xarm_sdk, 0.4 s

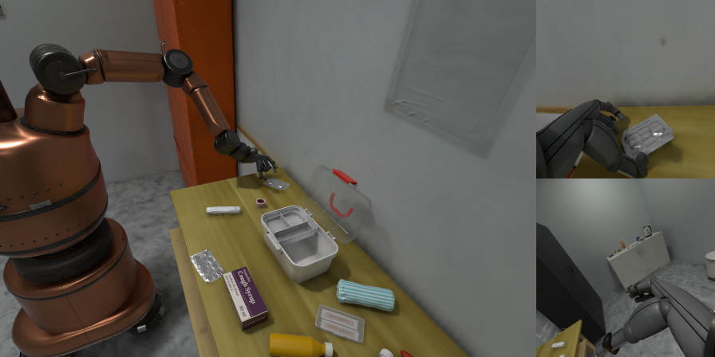R 504 2 360, 62 73 -29, 74 -66 -11, 81, tips 13 -10 103, 18 89 104, 3 90 105, -11 90 102. L 190 756 34, 48 32 -82, 56 -83 0, 41, tips 13 -3 98, 13 -76 99, 5 -37 62, -8 -34 55. Camera 985 345 589, -75 38 -54, 43 90 3
right.set_servo_cartesian([503.7, 1.9, 360.0, -159.8, -72.2, 28.8])
right.set_gripper_position(850)
right.move_thumb(12.5, -10.3, 103.3)
right.move_index(17.8, 89.0, 104.3)
right.move_middle(3.3, 89.6, 105.3)
right.move_ring(-10.6, 89.9, 102.2)
left.set_servo_cartesian([190.0, 755.7, 33.8, -179.9, -35.0, 33.7])
left.set_gripper_position(433)
left.move_thumb(12.6, -2.6, 98.0)
left.move_index(12.8, -75.8, 99.3)
left.move_middle(5.3, -36.7, 62.4)
left.move_ring(-8.4, -33.8, 55.3)

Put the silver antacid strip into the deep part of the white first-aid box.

right.set_servo_cartesian([503.7, 1.6, 360.0, -159.8, -72.2, 28.8])
left.set_servo_cartesian([189.2, 759.5, 11.2, -179.8, -35.0, 33.7])
left.set_gripper_position(432)
left.move_thumb(12.9, -2.1, 97.6)
left.move_index(12.9, -75.9, 99.3)
left.move_middle(5.2, -36.6, 61.7)
left.move_ring(-8.3, -33.9, 55.2)
